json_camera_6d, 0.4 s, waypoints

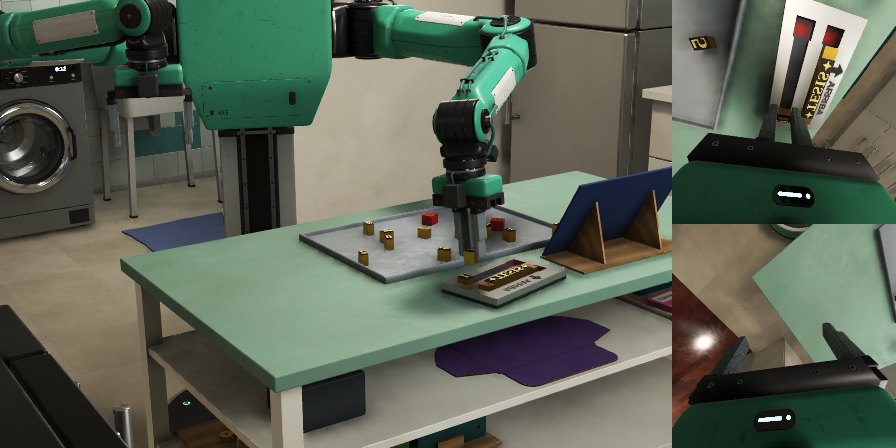R -311 -146 1726, 2 96 29, 99 -6 11, 110. L 223 40 1660, 11 97 20, 71 7 -71, 20. Base. Camera 1450, -2 -96 -29
{"right": {"position": [-0.311, -0.146, 1.726], "rotation": [-0.121, -0.286, 0.951, 0.992, -0.055, 0.110], "gripper": 0.110}, "left": {"position": [0.223, 0.040, 1.660], "rotation": [0.700, -0.222, 0.679, 0.706, 0.068, -0.705], "gripper": 0.020}, "base": [0.000, 0.000, 0.000]}

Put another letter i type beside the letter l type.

{"right": {"position": [-0.311, -0.147, 1.726], "rotation": [-0.121, -0.286, 0.951, 0.992, -0.055, 0.110], "gripper": 0.110}, "left": {"position": [0.226, 0.059, 1.654], "rotation": [0.711, -0.220, 0.668, 0.693, 0.060, -0.718], "gripper": 0.000}, "base": [0.000, 0.000, 0.000]}
